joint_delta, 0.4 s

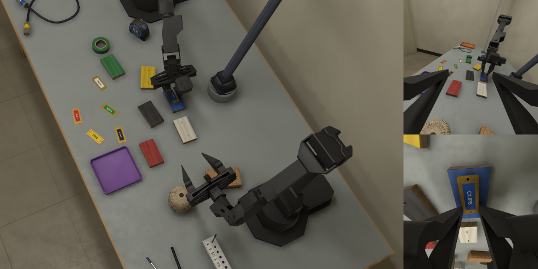R joints 74 17 107 7 37 -19, 171 -25 35, 1 33 -94, -100 5 0, 23. L joints -3 -16 146 83 84 61, 277 281 209, 6 -98 -16, -98 -9 16, 66. Camera 692 787 1603, -30 -36 -88, -88 46 11

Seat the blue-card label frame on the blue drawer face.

R501500492496501507498
